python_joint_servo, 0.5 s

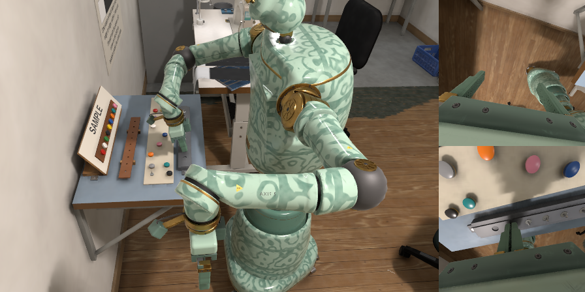R joints 80 16 -87 99 121 -112 122, 382 -17 889, -22 0 -98, -3 -100 1, 2. L joints 31 101 -20 100 137 -111 43, 365 546 1056, 0 0 -100, 0 -100 0, 110. Torso joints 315. Base. Camera 400 966 1712, -11 -76 -64, -99 12 3
right.servo_j([1.390, 0.277, -1.521, 1.729, 2.119, -1.962, 2.125])
right.gripper.move(0.002)
left.servo_j([0.535, 1.770, -0.345, 1.752, 2.395, -1.945, 0.745])
left.gripper.move(0.110)
torso.move(0.315)
base.move(0.000, 0.000, 0.000)

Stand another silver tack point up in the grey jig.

right.servo_j([1.395, 0.292, -1.560, 1.869, 1.926, -1.933, 2.236])
right.gripper.move(0.000)
left.servo_j([0.535, 1.769, -0.344, 1.751, 2.395, -1.945, 0.745])
